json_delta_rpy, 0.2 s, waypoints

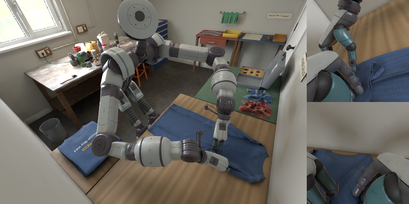R 819 -217 29, -1 53 -85, 100 2 1, 20, tips 21 38 153, 30 78 154, 6 78 154. L 771 -128 28, 1 -6 -100, -39 92 -6, 19, tips 22 -38 153, 30 -77 154, 6 -78 154. Base. Camera 836 -713 797, -52 58 -63, 79 61 -8

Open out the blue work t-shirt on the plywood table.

{"right": {"position": {"x": 0.0, "y": 0.3, "z": -2.5}, "rotation": {"roll": 0.1, "pitch": 0.3, "yaw": 0.0}, "grip": 0.18, "thumb": {"thumb_x": -0.1, "thumb_y": -0.3, "thumb_z": 0.0}, "index": {"index_x": 0.0, "index_y": 0.1, "index_z": 0.4}, "middle": {"middle_x": -0.9, "middle_y": 1.9, "middle_z": 0.3}}, "left": {"position": {"x": 2.8, "y": -4.4, "z": -1.0}, "rotation": {"roll": 0.7, "pitch": 0.1, "yaw": 0.0}, "grip": 0.19, "thumb": {"thumb_x": 0.0, "thumb_y": 3.0, "thumb_z": 0.0}, "index": {"index_x": 0.0, "index_y": -3.0, "index_z": 0.0}, "middle": {"middle_x": 0.0, "middle_y": -3.0, "middle_z": 0.0}}, "base": {"forward": 0.0, "left": -0.1, "turn_left": 0.0}}
